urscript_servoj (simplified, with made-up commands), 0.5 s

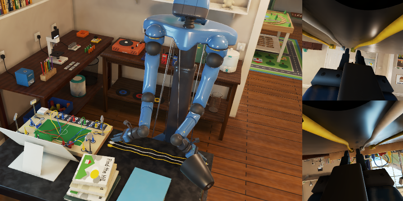R joints -13 23 66 -58 -99 -83, 567 -297 23, 2 -85 -53, 100 2 0, 22. L joints -13 23 66 -57 -101 -82, 559 297 22, -1 85 -53, -100 -1 0, 22. Torso joints 597. Base. Camera 1932 271 1306, -81 -21 -55, -29 95 8
right: servoj([-0.2211, 0.4092, 1.1438, -1.0064, -1.7317, -1.4496])
right: rq_move(194)
left: servoj([-0.2194, 0.4034, 1.1541, -0.9964, -1.7627, -1.4354])
left: rq_move(194)
set_torso([0.597])
set_base([0.000, 0.000, 0.0000])

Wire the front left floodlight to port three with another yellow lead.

right: servoj([-0.2190, 0.4117, 1.1217, -1.0036, -1.7171, -1.4330])
right: rq_move(254)
left: servoj([-0.2187, 0.4070, 1.1312, -0.9960, -1.7503, -1.4189])
left: rq_move(255)
